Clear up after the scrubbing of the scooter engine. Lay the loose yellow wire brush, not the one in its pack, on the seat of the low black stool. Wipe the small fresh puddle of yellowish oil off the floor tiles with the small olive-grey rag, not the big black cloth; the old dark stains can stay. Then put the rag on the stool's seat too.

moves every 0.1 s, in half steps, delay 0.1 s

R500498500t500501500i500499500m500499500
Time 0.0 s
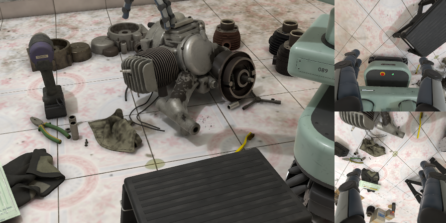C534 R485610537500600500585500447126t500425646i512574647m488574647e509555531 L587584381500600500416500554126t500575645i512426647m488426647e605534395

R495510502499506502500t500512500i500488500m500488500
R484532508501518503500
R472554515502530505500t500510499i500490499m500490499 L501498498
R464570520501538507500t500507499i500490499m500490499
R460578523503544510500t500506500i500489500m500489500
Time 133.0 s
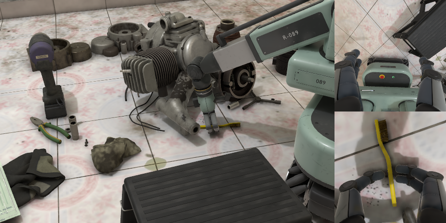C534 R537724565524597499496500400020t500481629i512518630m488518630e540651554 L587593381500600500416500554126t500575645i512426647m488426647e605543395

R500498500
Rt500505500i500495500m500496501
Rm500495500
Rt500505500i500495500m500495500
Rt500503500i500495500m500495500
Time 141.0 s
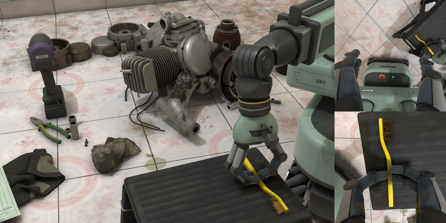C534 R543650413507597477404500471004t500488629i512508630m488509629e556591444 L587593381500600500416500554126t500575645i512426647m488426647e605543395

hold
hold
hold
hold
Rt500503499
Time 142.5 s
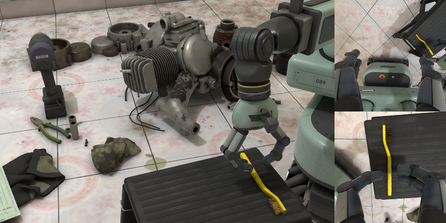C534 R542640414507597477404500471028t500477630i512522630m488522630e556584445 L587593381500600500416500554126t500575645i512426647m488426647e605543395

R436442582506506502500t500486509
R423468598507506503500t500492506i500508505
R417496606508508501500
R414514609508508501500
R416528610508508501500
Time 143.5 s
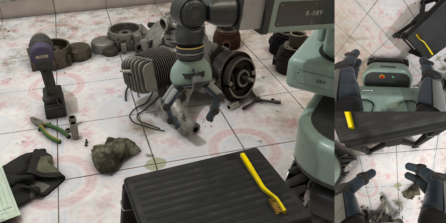C534 R511640455503599485402500481062t500460639i512539640m488539640e534581471 L587593381500600500416500554126t500575645i512426647m488426647e605543395

R421558602507508505500
R421562602507508505500
R425564599507508503500
R425566599507506503500
R425570597507506503500
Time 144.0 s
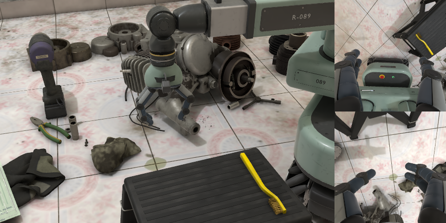C534 R495653475501599489401499486062t500460639i512539640m488539640e521591485 L587593381500600500416500554126t500575645i512426647m488426647e605543395

R425572597507506505500
R426574595507508505500
R426574595507508505500
R427576593507508503500
R428578591507506503500
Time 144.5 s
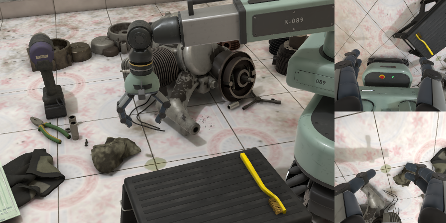C534 R480668495498600494400498491062t500460639i512539640m488539640e507603499 L587593381500600500416500554126t500575645i512426647m488426647e605543395

R428580591507506505500
R430582590507506505500
R433584589507506505500
R436582582505506504500
R444580574505506504500
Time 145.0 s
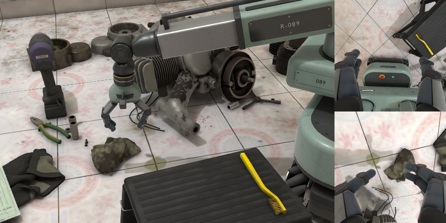C534 R466685514496600498400496495062t500460639i512539640m488539640e494617512 L587593381500600500416500554126t500575645i512426647m488426647e605543395

R453574563
R464566546504504502500
R476558531
R487538516
R494520508
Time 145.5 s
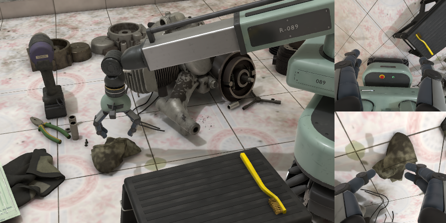C534 R457700525495600500400495498062t500460639i512539640m488539640e484631521 L587593381500600500416500554126t500575645i512426647m488426647e605543395

R497506503501500503500
hold
hold
hold
Rt500498501i500502501m500502501
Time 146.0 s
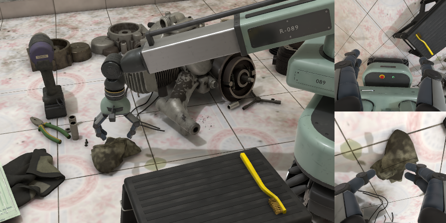C534 R457702526494600500400494498062t500460639i512539640m488539640e484633522 L587593381500600500416500554126t500575645i512426647m488426647e605543395

Rt500490506i500510505m500510505
Rt500478508i500522508m500517507
Rt500472506i500529506m500524506
Rt500477501i500519502m500521502
Rt500488499i500513499m500513500
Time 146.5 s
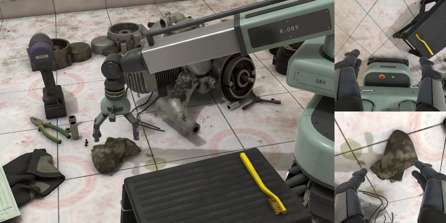C534 R457702526494600500400494498113t500434647i512566648m488562648e484633522 L587593381500600500416500554126t500575645i512426647m488426647e605543395

Rt500495499m500509499
hold
hold
R495504502502500501500t500511500i500488500m500488500
R490512504503500503500t500512500
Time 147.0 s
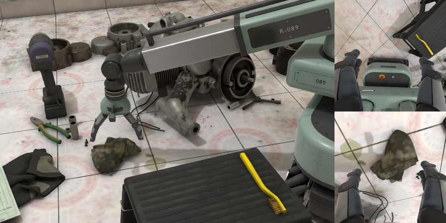C534 R457702526494600501400494498126t500428646i512571647m488571647e484633522 L587593381500600500416500554126t500575645i512426647m488426647e605543395

R485520505t500511499i500489499m500489499
R483524504505500504500t500507499i500490499m500490499
R485526505t500506500i500489500m500489500
R488528504503500503500t500506500i500488500m500488500
R490530504t500506500i500487500m500487500
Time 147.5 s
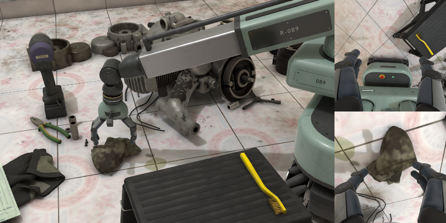C534 R454707527492600503400492498094t500442646i512554647m488553647e482637522 L587593381500600500416500554126t500575645i512426647m488426647e605543395

R492530503501500503500t500507500i500488500m500488500
R495532502t500508500i500495500m500495500
R497532501501500503500t500509500i500495500m500495500
R498532499t500509500
R498528499t500498500i500499500m500499500
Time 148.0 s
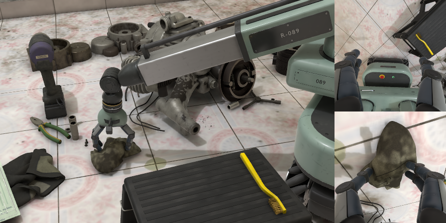C534 R452714527491600504400491497070t500453646i512541646m488541647e481643522 L587593381500600500416500554126t500575645i512426647m488426647e605543395

R498518499t500501500i500496500m500496500
Rt500506499i500491499m500491499
hold
Rt500508499i500492499m500493499
Rt500505500i500494500m500495500
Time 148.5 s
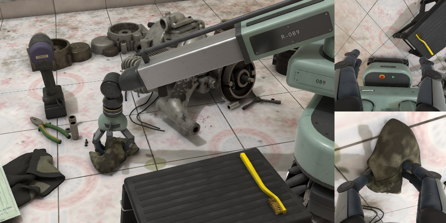C534 R452717527490599504400491497055t500460645i512533646m488532646e481646522 L587593381500600500416500554126t500575645i512426647m488426647e605543395

hold
Rm500497501
hold
R500500500
R500506500m500499500
